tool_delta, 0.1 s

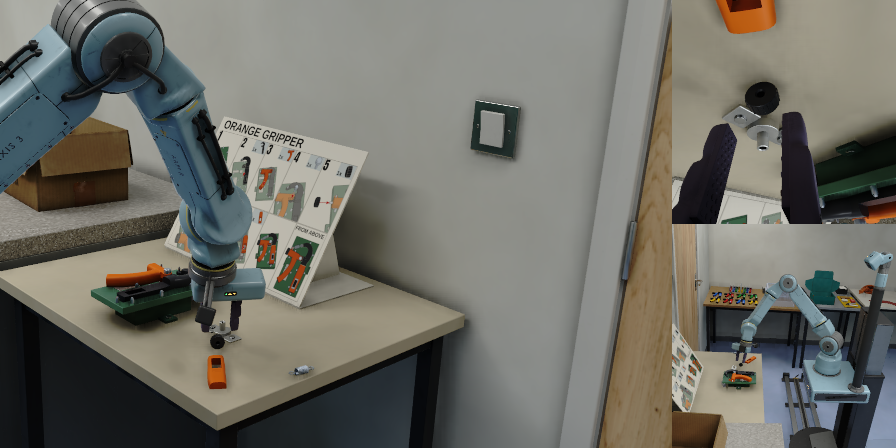R -163 502 1144, -7 97 25, -96 0 -27, 32. Base. Camera 544, 2 28 96, 100 -6 0

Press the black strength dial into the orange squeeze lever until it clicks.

R500500511501500503500 B500500500
